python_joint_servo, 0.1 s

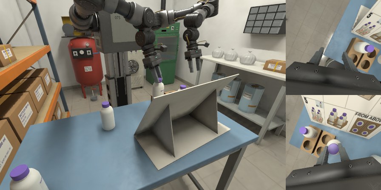R joints 104 8 -110 113 -64 -16 -14, 502 -22 1052, 34 17 -93, 47 -88 1, 31. L joints 108 44 -118 130 -70 -18 -2, 476 291 1045, 31 2 -95, 8 -100 0, 60. Torso joints 837. Base. Camera 1018 -436 1294, -76 47 -45, 53 85 -1
right.servo_j([1.816, 0.140, -1.913, 1.979, -1.111, -0.272, -0.248])
right.gripper.move(0.031)
left.servo_j([1.882, 0.760, -2.051, 2.272, -1.217, -0.315, -0.029])
left.gripper.move(0.060)
torso.move(0.837)
base.move(0.000, 0.000, 0.000)

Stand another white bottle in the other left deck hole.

right.servo_j([1.800, 0.010, -1.885, 1.907, -1.100, -0.255, -0.296])
right.gripper.move(0.000)
left.servo_j([1.878, 0.759, -2.052, 2.271, -1.215, -0.319, -0.030])
torso.move(0.839)
